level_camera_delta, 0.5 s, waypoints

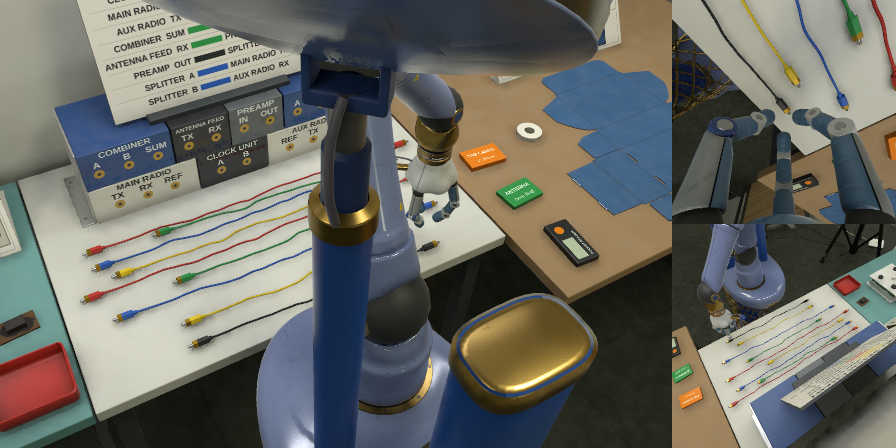R 187 929 897, 2 100 1, 61 -3 79, 24, tips 0 -20 147, 17 10 147, -17 10 147. Base. Camera 1024, 1 73 68, 100 -2 0

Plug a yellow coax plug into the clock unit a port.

R491529511501547499501t500500501i500500500m500500500 B500500500
